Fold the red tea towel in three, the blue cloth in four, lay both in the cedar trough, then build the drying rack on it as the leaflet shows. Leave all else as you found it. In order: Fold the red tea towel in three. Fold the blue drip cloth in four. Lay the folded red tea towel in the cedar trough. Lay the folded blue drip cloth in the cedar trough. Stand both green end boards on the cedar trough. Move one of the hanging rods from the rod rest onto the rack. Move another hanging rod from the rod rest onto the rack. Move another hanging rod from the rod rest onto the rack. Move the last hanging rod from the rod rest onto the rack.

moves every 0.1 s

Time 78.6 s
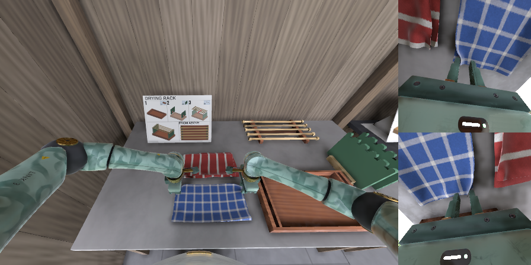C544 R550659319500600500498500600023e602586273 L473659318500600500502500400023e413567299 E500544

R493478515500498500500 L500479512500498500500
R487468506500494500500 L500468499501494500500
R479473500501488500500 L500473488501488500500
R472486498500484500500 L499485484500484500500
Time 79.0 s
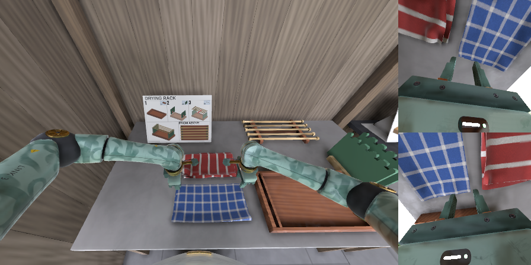C544 R544649323500600501489499599040e600583278 L473649319500600501511501401040e411561301 E500544

R468494499500482500500 L499494483500482500500
R467495501500481500500 L500496484500481500500
R468496499500481500500 L500497483500481500500
R468496498500481500500 L500496482500481499500
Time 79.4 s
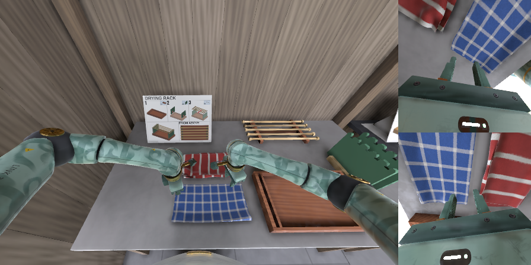C544 R531647323500600500463500593040e591585283 L472647312500600501537501407040e409560300 E500544

R468495499500481500500 L500496482500481499500
R467495499500481500500e474505509 L500497483499481500500
R467496499500481500500 L500497483499481500500
R467497498500481501500 L500497483500481500500
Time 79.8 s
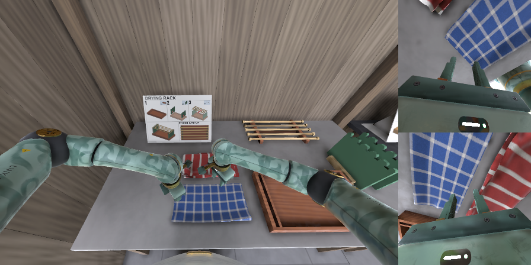C544 R518646323500600500439500579040e580586288 L472646305500600500561500421040e407560299 E500544

R468497497501481500500 L500498484500481500500
R467498496501481500503 L500498485500481500503
R467498496500481500500 L500499487500481500500
R467498496500481501500 L499499488500481500500
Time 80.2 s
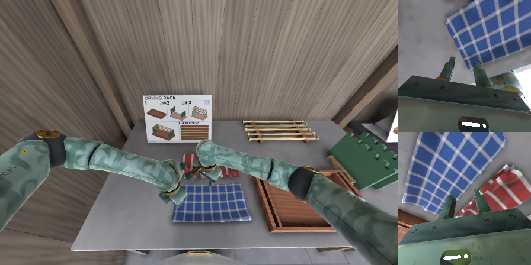C544 R502646321500600500418500557043e566586291 L472646298500600500583500444043e407561299 E500544

R467499495500481501500 L500499488500481500500
R467500494500481500500 L500499488500481500500
R467500494501481500500 L500500488500481499500
R467499494501481500503 L499500489500481499503
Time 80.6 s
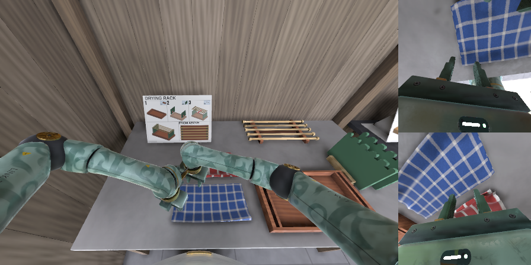C544 R490646320501600500406500535043e556586292 L472646294500600500594500465043e406562298 E500544

R467499493500481501500 L500500489500481500500
R467499494500481501500 L500500489500481500500
R468500494500481500500 L500500488500481500500
R469499495501482500500 L499500489500482500500
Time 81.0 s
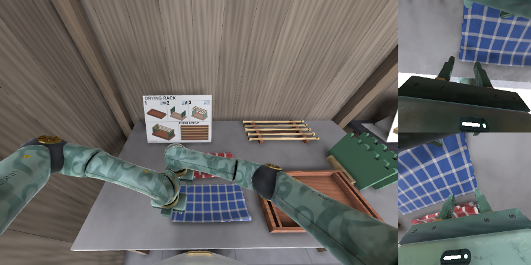C544 R476646317501600500400501508046e543585291 L472646289500600500600500492046e406564297 E500544

R480499496501489501500 L499500493500489500500
L500499497500496500500
hold
R501499500500500500500 L501499500
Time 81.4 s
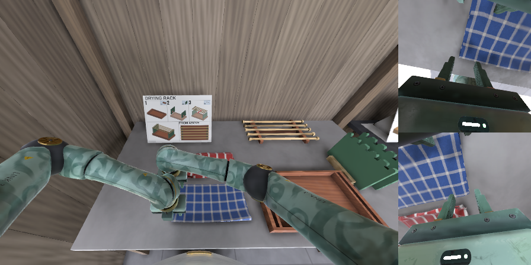C544 R471647316500600501400500498046e538584291 L472646288500600500600500503046e405565297 E500544

hold
hold
hold
hold
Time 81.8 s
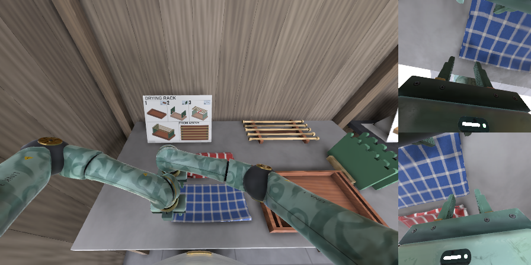C544 R471647316500600500400500498046e538584291 L472647288500600500600500502046e406565297 E500544

hold
hold
R501499500
hold
hold
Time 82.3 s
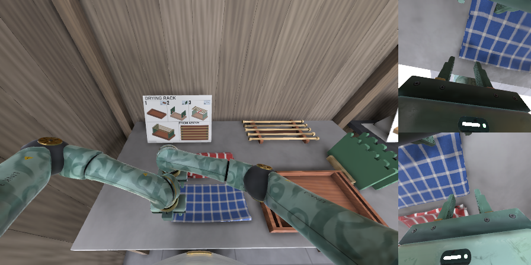C544 R472647316500600500400500498046e539584291 L472647288500600500600500502046e405565297 E500544

hold
R497516505500500499497 L499517505501499498497
R496533510500499498500 L498534509501499497500
R496538508 L497538508
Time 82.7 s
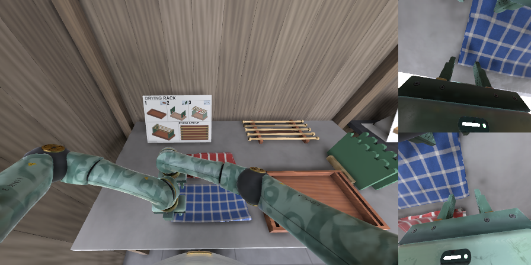C544 R471656319502600499400502497046e534585288 L471656290502600500600498503043e405569295 E500544

R498530504 L498530504
R500521501 L500521501
R500513500 L500513500
L500506500
